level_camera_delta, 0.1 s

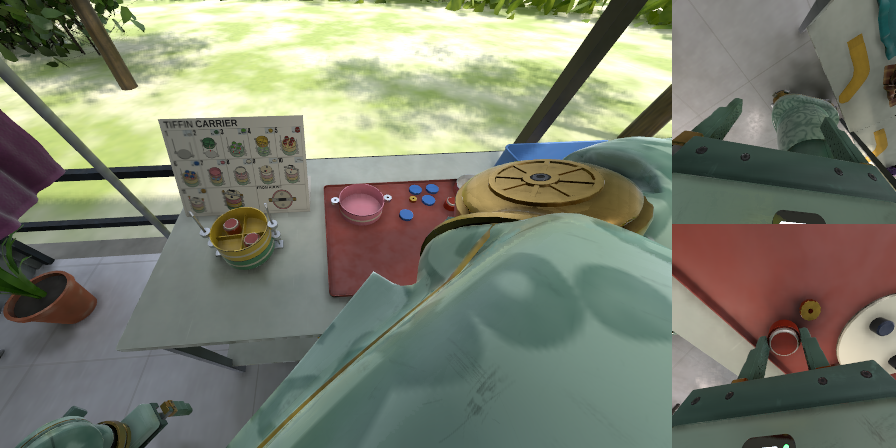R 343 551 287, 0 100 1, 39 -1 92, 43. L -357 616 -58, 0 100 0, 65 0 76, 110. Base. Head -50 52. Camera 1385, 0 78 62, 100 0 0

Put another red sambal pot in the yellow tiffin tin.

R500500500500500500496 L500500500
